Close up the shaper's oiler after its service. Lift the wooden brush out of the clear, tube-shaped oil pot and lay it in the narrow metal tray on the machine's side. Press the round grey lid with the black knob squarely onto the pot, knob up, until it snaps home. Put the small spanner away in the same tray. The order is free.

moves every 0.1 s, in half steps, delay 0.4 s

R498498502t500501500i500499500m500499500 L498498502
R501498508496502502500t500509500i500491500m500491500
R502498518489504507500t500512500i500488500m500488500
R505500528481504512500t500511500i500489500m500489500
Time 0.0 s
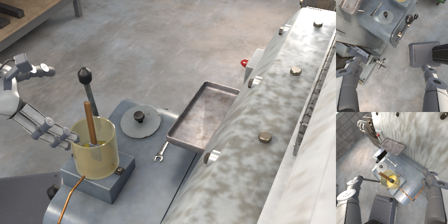C542 R450618387558567547536532412126t500425646i512574647m488574647e401585377 L455618515514595472401513496126t500575645i512426647m488426647e424571534

R508502535477506516500t500508499i500490499m500490499
R508502539476506518500t500506500i500489500m500489500
R508502539474506519500t500506500i500489500m500489500
R510502541472508519500t500506500i500488500m500488500
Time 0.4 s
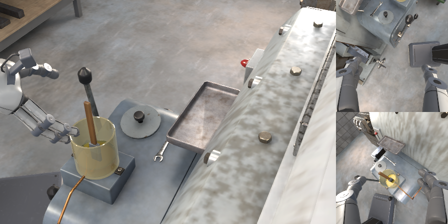C542 R451618389556571542533528410111t500435646i512563647m488563647e402583380 L455618515514595472401513496126t500575645i512426647m488426647e424571534

R510502543472508519500t500507500i500489500m500489500
R510502541474508519500t500508500i500489500m500489500
R508504541474508519500t500508500i500488500m500488500
R508504541474506519500t500509500i500488500m500488500
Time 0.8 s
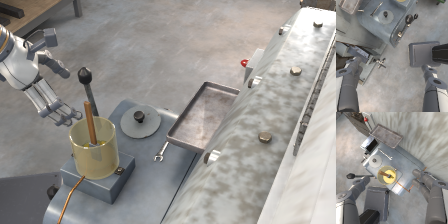C542 R453620398545586522525512404088t500444646i512549647m488549647e408577399 L455618515514595472401513496126t500575645i512426647m488426647e424571534

R510504541474506519500t500509500i500488500m500488500
R510514537474506519500t500509500i500488500m500488500
R507528531476506516500t500511500i500489500m500489500
R506538523481506512500t500512500i500494500m500494500
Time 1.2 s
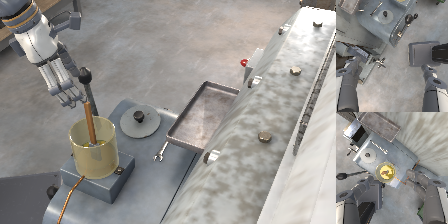C542 R455622406533594502519495402064t500454646i512535647m488535647e415575416 L455618515514595472401513496126t500575645i512426647m488426647e424571534

R506542518485504510500t500512500i500496500m500496500
R503530512491502507500t500509500
Rt500507498i500493498m500493498
R498500500t500504500i500499500m500499500
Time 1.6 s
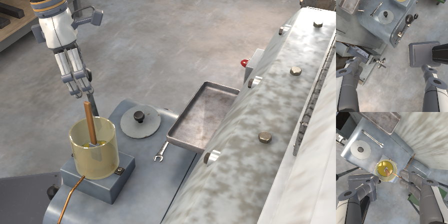C542 R457628412522596483516480403039t500466646i512523647m488523647e422579430 L455618515514595472401513496126t500575645i512426647m488426647e424571534

R498498500500500500500t500507498i500496499m500496499
R498498500t500512497i500493498m500493498
Rt500501500i500502500m500502500
hold
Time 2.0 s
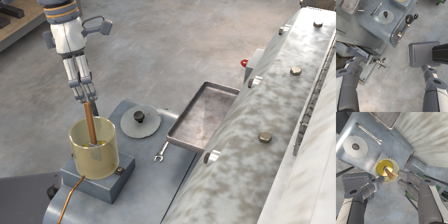C542 R457632413518596479516476404025t500476645i512518646m488518646e424582433 L455618515514595472401513496126t500575645i512426647m488426647e424571534

Rt500494502
R496496500t500497501i500503501m500503501
hold
hold
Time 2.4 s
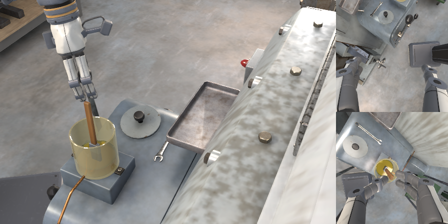C542 R457632413518596479516476404017t500482644i512516645m488516645e424582433 L455618515514595472401513496126t500575645i512426647m488426647e424571534

R498500500t500501500i500499500m500499500
R500514498t500502499i500498499m500498499
R502528496t500507498i500494498m500494498
R502536496t500502500i500498500m500498500
R500538498t500506498i500495499m500495499
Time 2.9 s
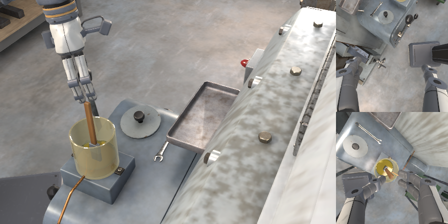C542 R457632413518596479516476404025t500478645i512521647m488521647e423582433 L455618515514595472401513496126t500575645i512426647m488426647e424571534

R498534500t500497501i500502501m500502501
R498528500t500498501i500502501m500502501
R498514500
hold
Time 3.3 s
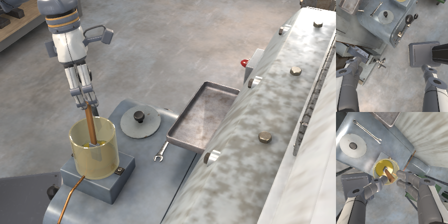C542 R457638413518596479516476404018t500482644i512517646m488517646e424588432 L455618515514595472401513496126t500575645i512426647m488426647e424571534

hold
Rt500508500i500508500m500494500
Rt500511498m500489497
Rt500512498i500508500m500489497
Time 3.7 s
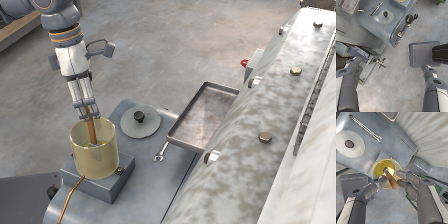C542 R457644412518596479516476404020t500481645i512518647m488518647e423592432 L455618515514595472401513496126t500575645i512426647m488426647e424571534

Rt500511497i500508500m500489496
Rt500511497m500490496
Rt500513496m500489496
Rt500513495m500489495
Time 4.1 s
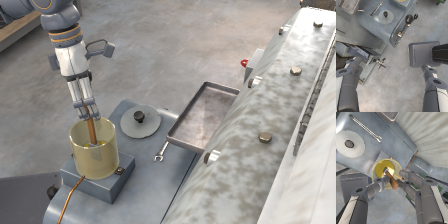C542 R457643412518596479516476404012t500489644i512525647m488511645e423592432 L455618515514595472401513496126t500575645i512426647m488426647e424571534

Rt500514494
Rt500515492
Rt500515491
hold
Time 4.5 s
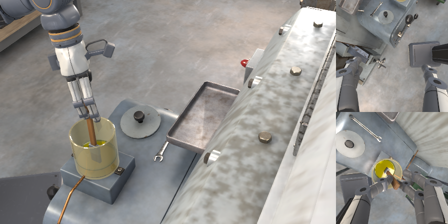C542 R457643412518596479516476404009t500495644i512531647m488511645e423592432 L455618515514595472401513496126t500575645i512426647m488426647e424571534

hold
R498470502
R498442502
R498418500
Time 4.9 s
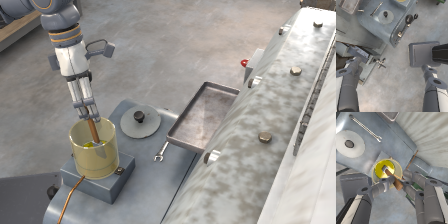C542 R457643412518596479516476404007t500498643i512531647m488514646e423592432 L455618515514595472401513496126t500575645i512426647m488426647e424571534

R498406500
R504398502498496502500
R511400505496492504500
R523434512493482507500
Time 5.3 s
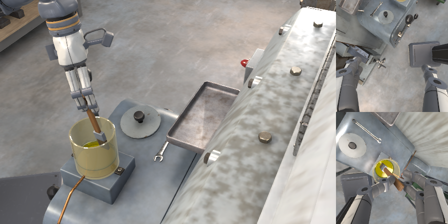C542 R457633413518596479516476404007t500498642i512531647m488514646e424583432 L455618515514595472401513496126t500575645i512426647m488426647e424571534

R536474517489470509500
R542494518487466511500
R544500518487466509500
R542502518487464509500
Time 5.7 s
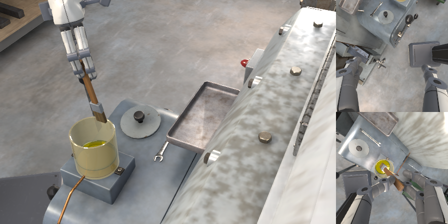C542 R460614414517596477523474406007t500498642i512531647m488514646e428567433 L455618515514595472401513496126t500575645i512426647m488426647e424571534

R542500518487464509500
R542498518487466509500
R542500518485466512500
R542504518487466511500
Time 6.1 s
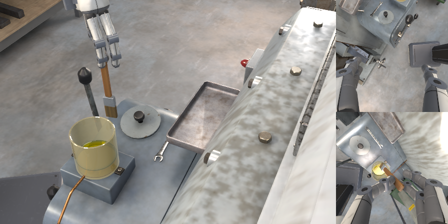C542 R469614417516595473545468417007t500498642i512531647m488514646e436567437 L455618515514595472401513496126t500575645i512426647m488426647e424571534

R542506520487466509500
R542508520487466509500
R544512520487464509500
R546514520487464509500
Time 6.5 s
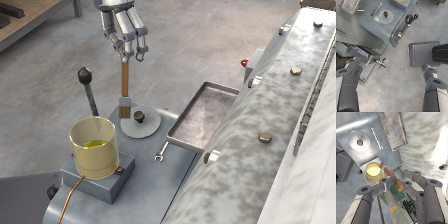C542 R479615421516593467570466438007t500498642i512531647m488514646e447568444 L455618515514595472401513496126t500575645i512426647m488426647e424571534

R546514520487466509500
R544514522487466511500
R544516522487466511500
R544516520487466509500
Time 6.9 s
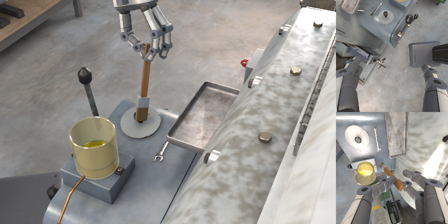C542 R490618425519591463586467462007t500498642i512531647m488514646e455571449 L455618515514595472401513496126t500575645i512426647m488426647e424571534

R544514520487466509500
R540514518489468509500
R536512517489472507500
R529508513490478505500
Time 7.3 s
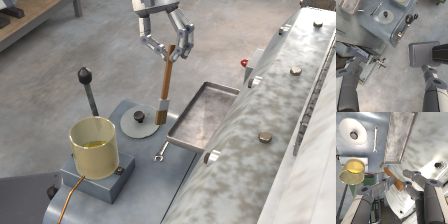C542 R499621429521589459595471485007t500498642i512531647m488514646e461574453 L455618515514595472401513496126t500575645i512426647m488426647e424571534

R521506510494482505500
R509502505
R500498502
R498496500
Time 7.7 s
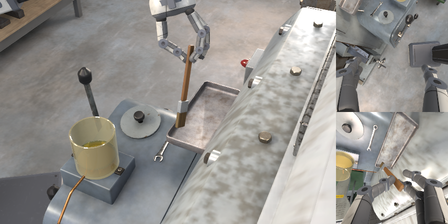C542 R508625433525587457597477510007t500498642i512531647m488514646e468578458 L455618515514595472401513496126t500575645i512426647m488426647e424571534

hold
R498496500498500500500
hold
R503500494500500500500
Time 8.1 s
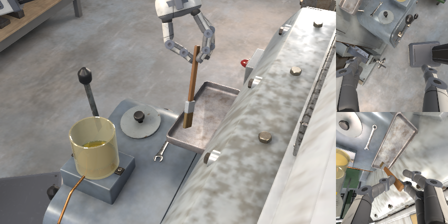C542 R510626434526586457597479516007t500498642i512531647m488514646e470579459 L455618515514595472401513496126t500575645i512426647m488426647e424571534

R516504478
R526510477
R533520493504498498500
R536530515506498495500
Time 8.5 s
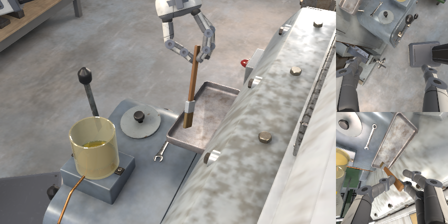C542 R510626433526586456597479516007t500498642i512531647m488514646e471579459 L455618515514595472401513496126t500575645i512426647m488426647e424571534

R534538535508496495500
R531548545510496495500
R530562541510496495500
R530566535509496493500
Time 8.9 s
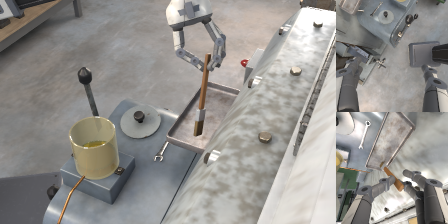C542 R517630431527587458596478516007t500498642i512531647m488514646e475581456 L455618515514595472401513496126t500575645i512426647m488426647e424571534

R525568530511496493500
R520568520512496495500
R515564511510496495500t500495502i500499500m500488496
R509552505508496495500t500490504
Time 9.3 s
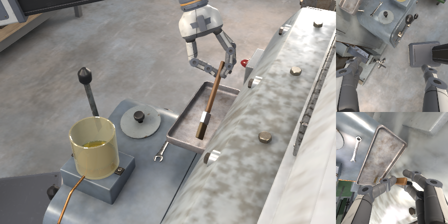C542 R524641440531588464595474517005t500501640i512531647m488516647e480590460 L455618515514595472401513496126t500575645i512426647m488426647e424571534

R504538504506496495500t500487505i500497499
R502522502t500491504i500499500
R500508500t500498501
Rt500504499
